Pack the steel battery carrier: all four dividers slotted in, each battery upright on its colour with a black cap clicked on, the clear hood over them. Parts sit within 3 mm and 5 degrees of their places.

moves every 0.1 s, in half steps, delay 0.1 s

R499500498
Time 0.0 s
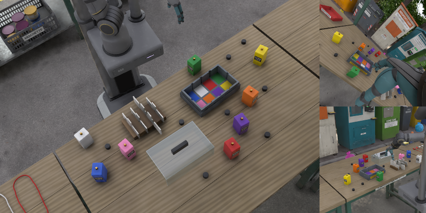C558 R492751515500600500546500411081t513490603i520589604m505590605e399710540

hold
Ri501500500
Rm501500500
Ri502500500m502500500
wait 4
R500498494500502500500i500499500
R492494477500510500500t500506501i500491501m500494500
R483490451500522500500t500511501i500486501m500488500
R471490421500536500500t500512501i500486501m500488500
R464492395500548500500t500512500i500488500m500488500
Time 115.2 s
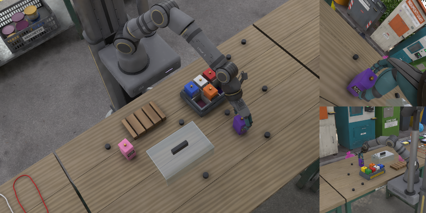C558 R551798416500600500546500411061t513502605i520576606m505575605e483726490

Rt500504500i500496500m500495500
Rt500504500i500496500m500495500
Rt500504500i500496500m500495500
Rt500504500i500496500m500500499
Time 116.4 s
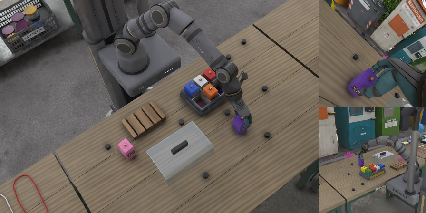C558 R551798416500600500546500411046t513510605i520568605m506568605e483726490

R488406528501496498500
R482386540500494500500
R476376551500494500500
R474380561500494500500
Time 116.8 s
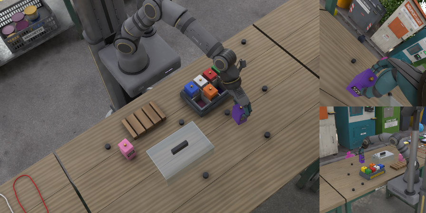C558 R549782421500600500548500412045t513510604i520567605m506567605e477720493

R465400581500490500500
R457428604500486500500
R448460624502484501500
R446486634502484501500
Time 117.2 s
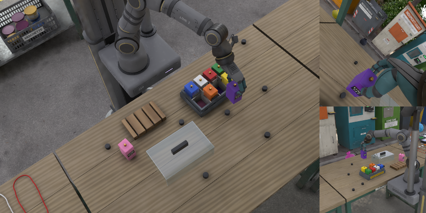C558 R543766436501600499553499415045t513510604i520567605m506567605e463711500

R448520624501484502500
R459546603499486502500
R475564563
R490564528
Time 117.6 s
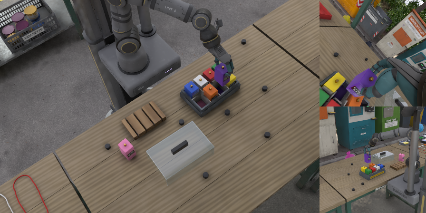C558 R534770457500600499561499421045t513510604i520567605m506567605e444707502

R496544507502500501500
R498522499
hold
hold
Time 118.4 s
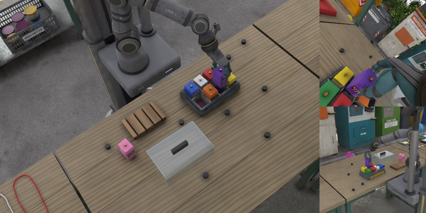C558 R534778459499600501561502421045t513510604i520567605m506567605e444707502

R502546492
R499552498
R499552498
R498554499
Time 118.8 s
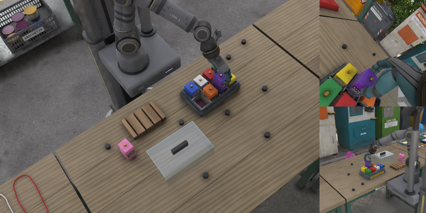C558 R534787458497600503562504422045t513510604i520567605m506567605e450708502

R499550498
R498540499
R501528498
R498514499
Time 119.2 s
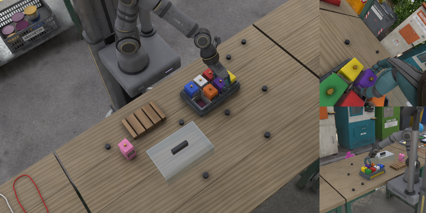C558 R534795458497600503562504422045t513510604i520567605m506567605e454709503

R499506498
hold
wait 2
Rt501511499i499495500m499495499
R498500499t500504500i500498500m500498500
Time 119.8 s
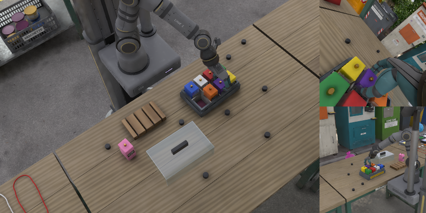C558 R534797458497600503562504422045t513510604i520567605m506567605e456709503

Rt500499500i500501500m500501500
Rt500499500i500501500m500501500
Rt500499500i500502500m500502500
Rt500499500i500502500m500502500
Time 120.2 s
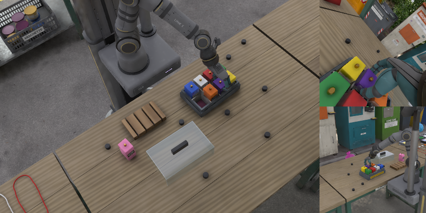C558 R534797458497600503562504422048t513508605i520568605m506568605e455709503

R501496498
R501480498t500499500
R501462498t499499500
R499452498
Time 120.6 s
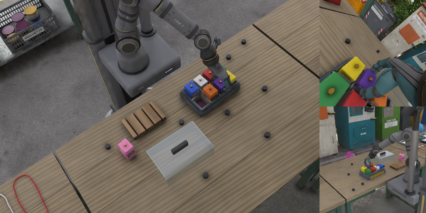C558 R534796458497600503562504422051t513507605i520570605m506570605e455709503

R499454498
R499470498t500501500i500501500m500501500
hold
hold
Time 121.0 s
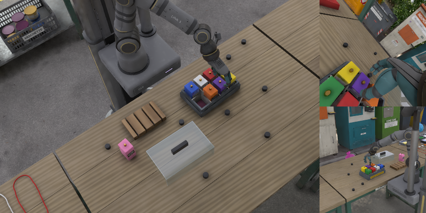C558 R534789458497600503562504422052t513506605i520570605m506570605e451708502

Rt500501500
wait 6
R487494473t500495500i500506500m500506500
R470488445
R444486414
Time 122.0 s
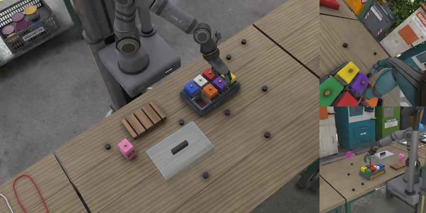C558 R534788458497600503562504422054t513506605i520572605m506572605e451708502

R422490397499498498500
R403496390
R391498388
R386500391498498499500
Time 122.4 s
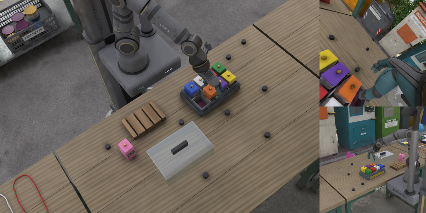C558 R524787444498600503562504422062t513502605i520577605m506577605e446707500

R384498390
R381500394
R375500400498498499500
R369500415498496499500
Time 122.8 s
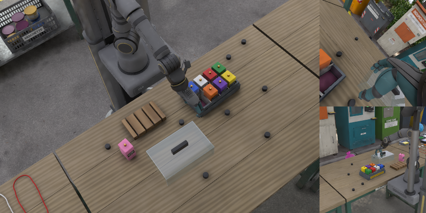C558 R502786422499600502563503422062t513502605i520577605m506577605e442707499

R360500431
R354500444498496499500
R352500452e522504483
R351502454498496499500e545510469
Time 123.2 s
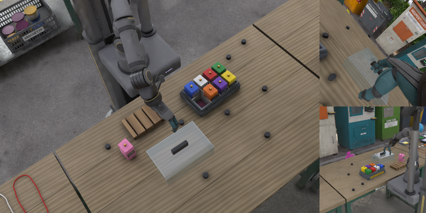C558 R477786409499600502564502423062t513502605i520577605m506577605e443708497

R357502455e557518448
R365508447
R381518444498498499500
R410528450
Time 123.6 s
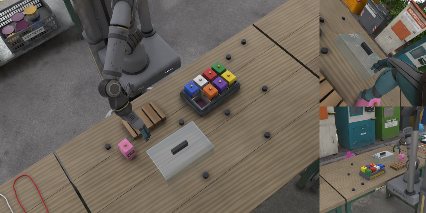C558 R452787401500600501565501424062t513502605i520577605m506577605e451710489

R436532462
R466522480
hold
R499502498
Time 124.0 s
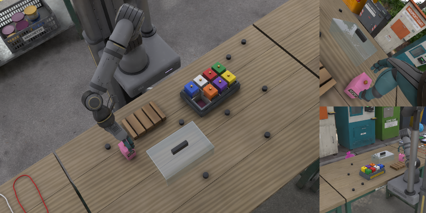C558 R439791394500600500566500425062t513502605i520577605m506577605e454716475

hold
hold
R501514498
R502526501500502500500
R502536501
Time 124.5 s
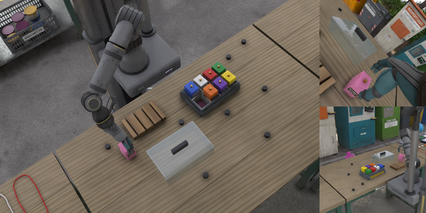C558 R438792394500600500566500425062t513502605i520577605m506577605e454716475

R502534501
R501522498
hold
R500502500
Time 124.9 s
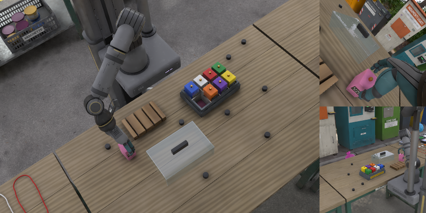C558 R438798394500600500565500424062t513502605i520577605m506577605e454718472

hold
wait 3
Rt500505500i500495500m500495500
hold
Ri500495500m500495500
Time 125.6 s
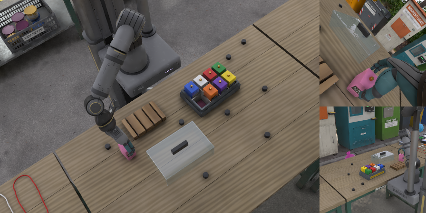C558 R438798394500600500565500424062t513502605i520577605m506577605e454718472

Rt500504500i500495500m500495500
Rt500504500i500495500m500495500
Rt500504500i500495500m500495500
Rt500499500i500498500m500501500
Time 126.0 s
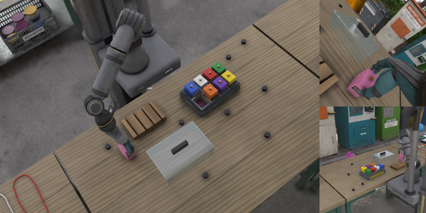C558 R438798394500600500565500424049t513508605i520569605m506570605e454718472

Rt500505500i499498500m500499500
Rt500511499i499496500m500496499
Rt501515499i499494500m500493499
R502484501
R506458502t501514498i500492499m500492499e502488521
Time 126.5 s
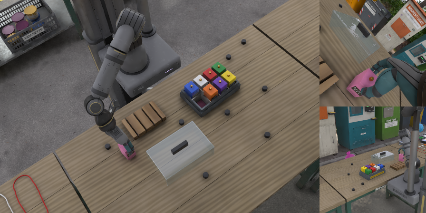C558 R438798394500600500565500424046t513510605i520568605m506569605e454718472

R516426509e498476543
R526398518e491466566
R542384527
R552380534
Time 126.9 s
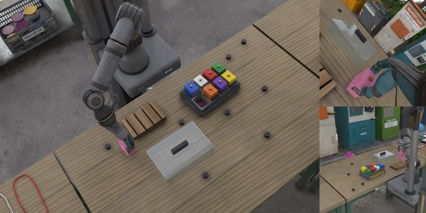C558 R441788395500600500565500424045t513510605i520567605m506568605e454714479

R564400544502502501500
R573436551e359478594
R582466554
R597480560498502499500
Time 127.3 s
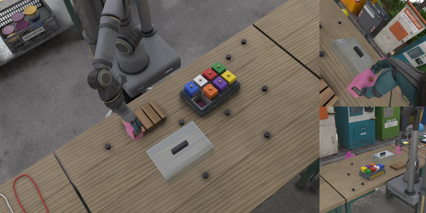C558 R449771401500600500565500424045t513510604i520567605m506568605e440708496

R612486571
R624494583
R627498586500502500500
R629498584
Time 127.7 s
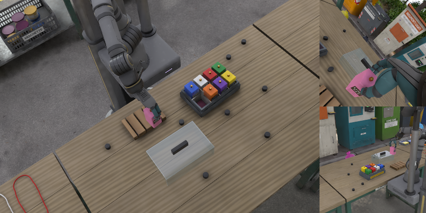C558 R470768415500600500564500423045t513510604i520567605m506568605e426709506

R629498584502502499500
R629500584502502499500
R627500586502504499500
R622510582
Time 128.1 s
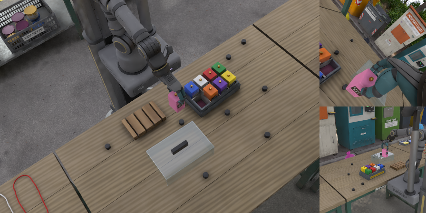C558 R492768430499600500563500422045t513510604i520567605m506568605e427708510

R612522573501502498500
R580542553
R542552527
R510546507
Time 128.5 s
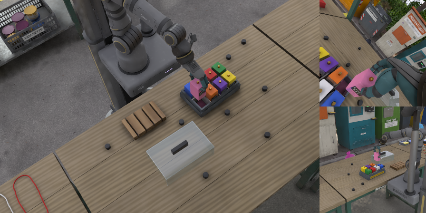C558 R512772443500600500562500421045t513510604i521567605m506568605e434707509

hold
hold
hold
R502510494501502502500
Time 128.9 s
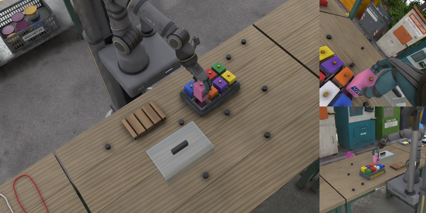C558 R514778444500600500562500421045t513510604i521567605m506568605e436707508

R505524491503504505500
R505538491505504506500
R504546495
R501552498
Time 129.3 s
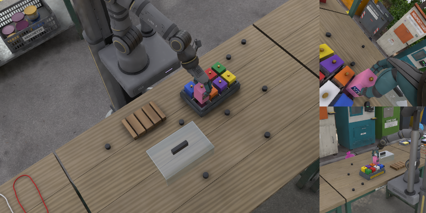C558 R514780443498600501561502420045t513510604i521567605m506568605e439707506

R500554500
R498552499
R498548499
R499540498
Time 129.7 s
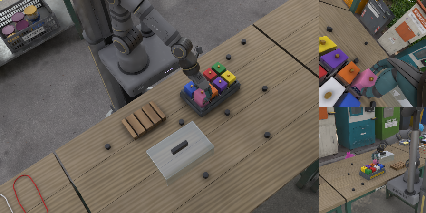C558 R515791443497600502560503420045t513510604i521567605m506568605e442707503

R501528498
R500516500
hold
R498500499
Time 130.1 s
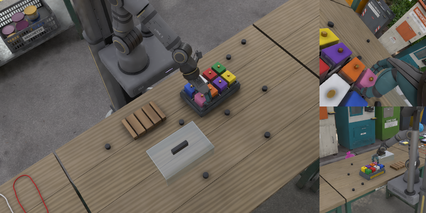C558 R515797443497600502560503420045t513510604i521567605m506568605e445707501

hold
hold
Rt501511499i499495500m499495499
Rt500504500i500498500m500498500
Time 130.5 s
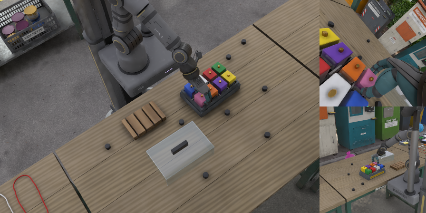C558 R515797443498600502560503420045t513509604i521567605m506567605e445707502

Rt500499500i500501500m500501500
Ri500501500m500502500
Rt500499500i500502500m500502500
Rt500498500i500502500m500502500
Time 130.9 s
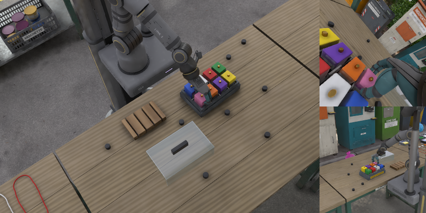C558 R515797443497600502560503420048t514508605i521568605m506569605e445707502

R499498498
R499482498t499498500
R501464498
R501452498
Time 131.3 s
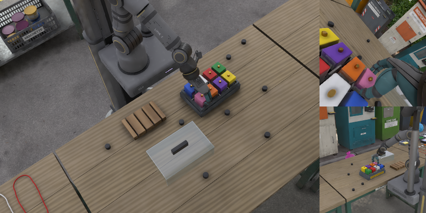C558 R514797443497600502560503420051t514506605i521570605m506570605e445707502

R500456500i500501500m500501500
R498470499t500501500
hold
R499496498
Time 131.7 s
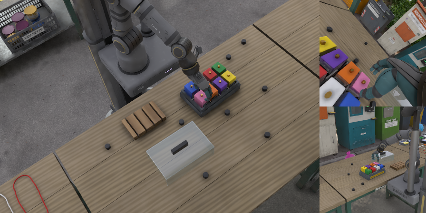C558 R515789443498600502560503420053t513506605i521571605m506571605e441707504

Rt500501500
R501500498
R497500495t500503500i499497500m500497500
R481494480500504500500t500508500i499495500m500495500
R458488458498510499500t500510500
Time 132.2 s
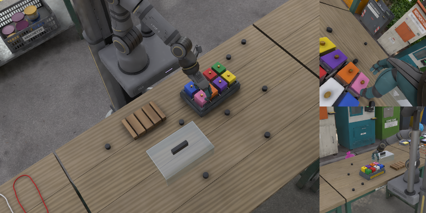C558 R514788443497600502560503420051t513507605i520571605m506571605e441707504

R425486436498516499500t500504500i500495500m500495500
R398490424498518499500t500504500i500495500m500495500
R376496417500520500500t500501500i500499500m500499500
R368498417500522500500t500506499i500497499m500497499
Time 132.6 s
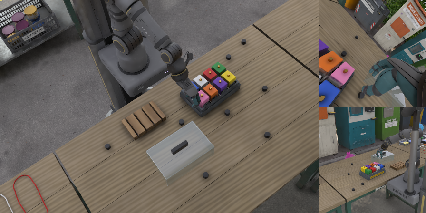C558 R501787432498600501553502415036t513515605i520564605m506564605e438707505

R365500420500522500500t499500500i500499500m500499500
R363500422498522499500t500503500i500497500m500497500
R360500429498522499500t500499500i500499500m500499500
R356500436498524499500
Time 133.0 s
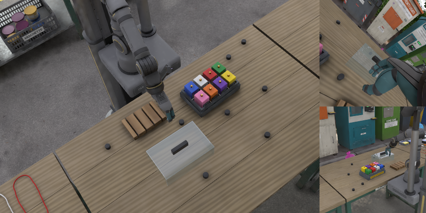C558 R477786418499600501541502409032t513518604i520562605m506562605e435707506

R352504452500524500500
R353510462499522502500e483502493
R360522471499520502500
R374538473498518501500
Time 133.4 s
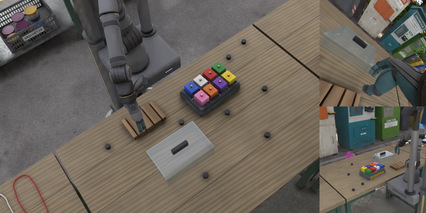C558 R451787410500600501528501404032t513517604i520561605m506562605e433707505

R390552476500518500500
R405554476500516500500
R409556475499516502500e585512417
R407558470498516501500e575524401
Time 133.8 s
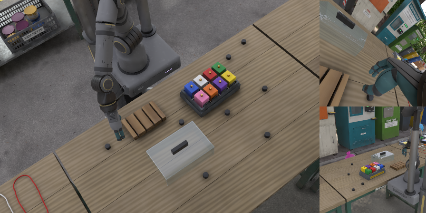C558 R432796407501600502518502402032t513517604i520561605m506562605e437708497

R414564474498514501500e544530402
R431560479498512499500
R460542488
R481522494
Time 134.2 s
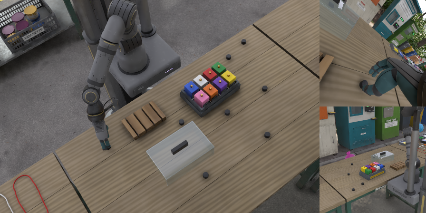C558 R417807402500600501509501400032t513517604i520561605m506562605e448712481

hold
hold
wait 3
R502498499
hold
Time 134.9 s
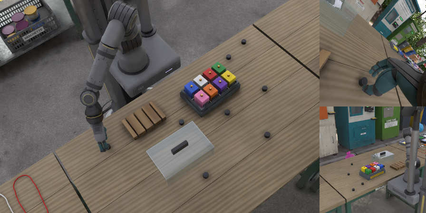C558 R416808402500600500509500400032t513517604i520561605m506562605e448714477

hold
hold
R500514500
R500526500
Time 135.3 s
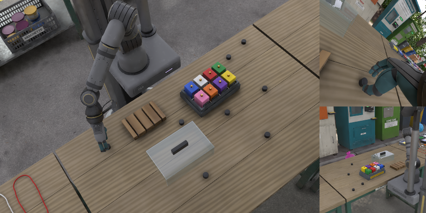C558 R416808402500600500509500400032t513517604i520561605m506562605e448714478

R500536500
R500534500
R500524500
hold
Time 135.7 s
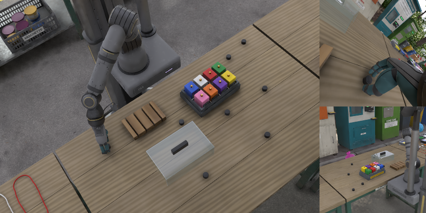C558 R416814402500600500509500400032t513517604i520561605m506562605e448715474

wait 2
Rt500502500i500498500m500498500
Rt500504500i500496500m500496500
Rt500504500m500496500
Rt500504500i500496500m500496500
